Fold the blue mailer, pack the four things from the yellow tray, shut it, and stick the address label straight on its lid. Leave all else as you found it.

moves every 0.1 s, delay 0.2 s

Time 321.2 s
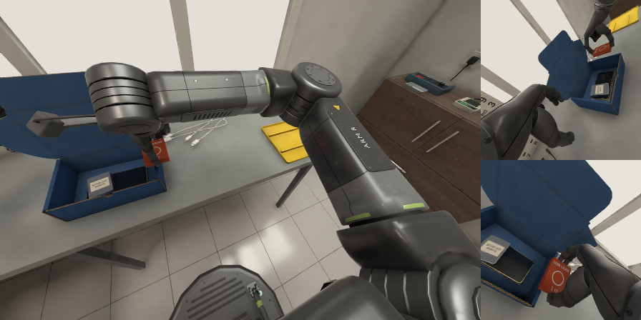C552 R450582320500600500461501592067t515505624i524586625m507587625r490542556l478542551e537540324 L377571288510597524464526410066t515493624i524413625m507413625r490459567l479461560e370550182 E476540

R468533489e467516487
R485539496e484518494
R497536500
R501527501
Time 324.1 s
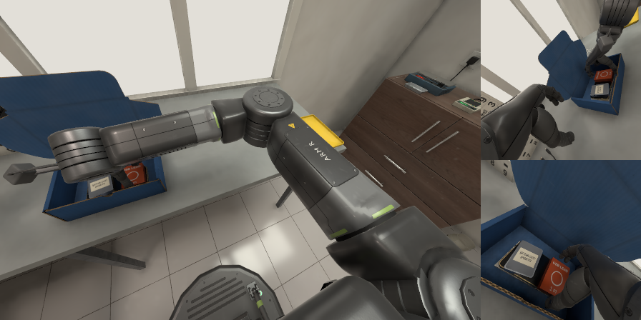C552 R433601315500600500462500592087t515496624i524598625m507597625r490540561l478540553e518550319 L377571288510597524464526410066t515493624i524413625m507413625r490459567l479461560e370550182 E476540

R502496500r500500502l501499504
R501484500r500500502
R501469500r500500502
R503451500500499500500r500500502e502474499
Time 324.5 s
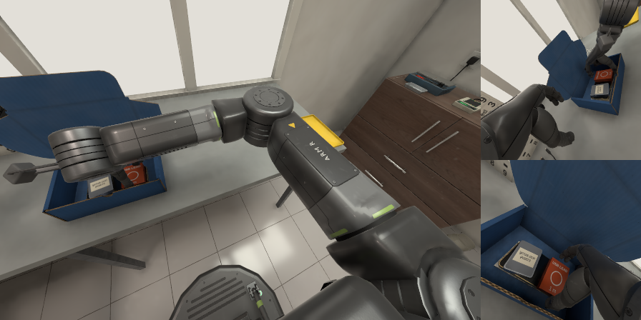C552 R433601315500600500462500592087t515496624i523598625m507597625r490540564l479539559e518550319 L377571288510597524464526410066t515493624i524413625m507413625r490459567l479461560e370550182 E476540

R509444502501498501500e508468501
R524447508503493503500
R541461515506489505500
R555475521508485507500
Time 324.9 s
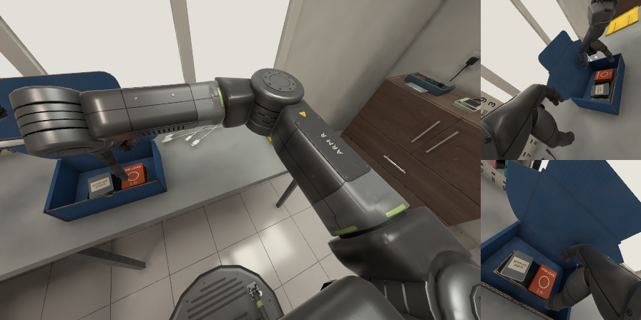C552 R435584316499600501460499592087t515496624i523598625m507597625r490540566l479539559e519542319 L377571288510597524464526410066t515493624i524413625m507413625r490459567l479461560e371550182 E476540

R561484524509484508500
R563489524509483509500e591509511
R563490524509483509500e594511501
R562491523509482508500e596514491
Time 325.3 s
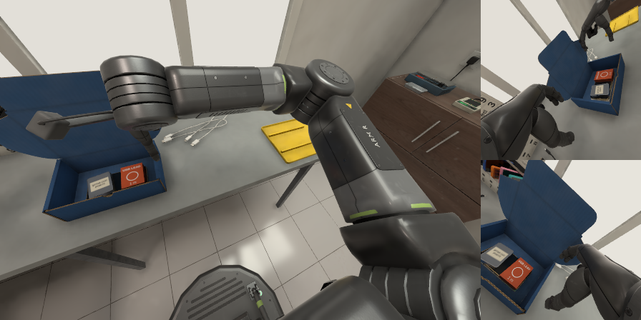C552 R454575323489599511445485582087t515496624i523598625m507597625r490540566l479539559e543539325 L377571288510597524464526410066t515493624i524413625m507413625r490459567l479461560e370550182 E476540

R563491524510482508500e596518480
R563491525510483508500e595516468
R561491524509484508500
R549492519507487507500
